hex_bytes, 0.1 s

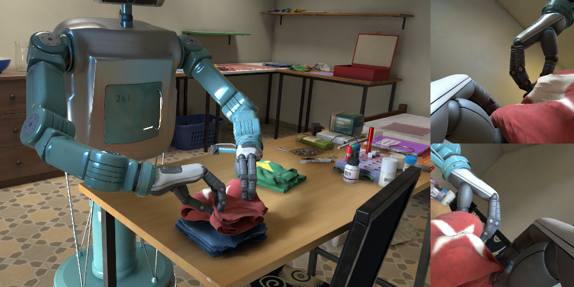R 10 350 745, 61 79 12, 77 -62 14, 3, tips 14 41 123, 16 59 125, 3 59 125. L 81 350 811, 0 79 -62, 0 62 79, 0, tips 16 -43 122, 18 -59 125, 4 -56 124. Base. Camera 440, 1 28 96, 100 -4 0

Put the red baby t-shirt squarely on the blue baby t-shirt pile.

7EC7E1828800800800FFF8008008008008008008008008007FA816825800800800FFF800800800800800800800800800800800800
